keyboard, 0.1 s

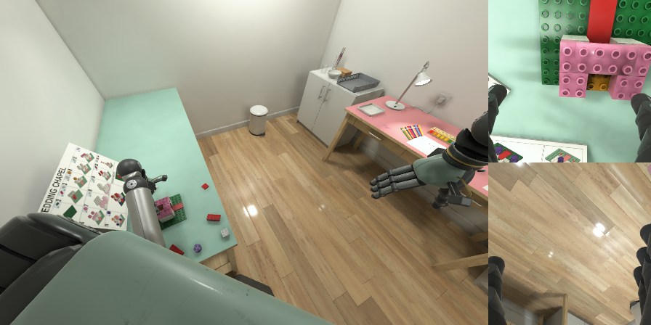R 447 400 225, 0 100 0, -94 0 34, 126, tips 0 -75 145, 23 74 147, 0 74 147, -23 74 147. L -425 704 379, 0 100 1, 43 1 -90, 124, tips 0 72 145, 23 -102 129, 0 -70 147, -23 -100 132. Base. Head 20 49. Camera 800, 0 75 66, 100 0 0

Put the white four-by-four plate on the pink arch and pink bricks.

L> a4 r1 w4 e2 x17 thumb 0 -3 0 middle 0 3 0
